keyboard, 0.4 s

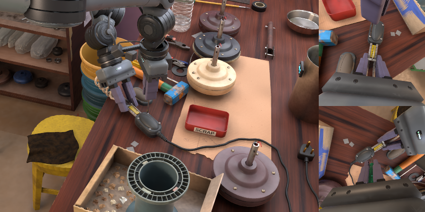R 36 675 811, 0 100 0, -31 0 95, 13. L -18 760 850, 42 77 -48, -75 0 -66, 25. Camera 782, 6 66 75, 100 -9 0

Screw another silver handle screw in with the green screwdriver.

R> r4 w1 q34 x12 L> x25
